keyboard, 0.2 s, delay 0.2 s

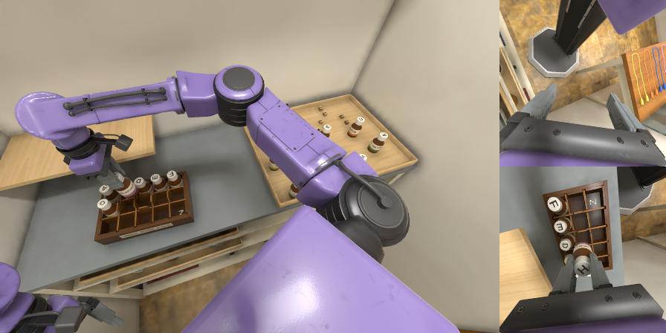R -348 448 272, 1 100 -1, 26 -1 -96, 28. L -275 475 -75, 34 86 -37, -18 -32 -93, 94. Base. Head -44 55. Camera 640, 0 82 57, 100 0 0

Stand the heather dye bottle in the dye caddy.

R> a2 f11 s1 x10
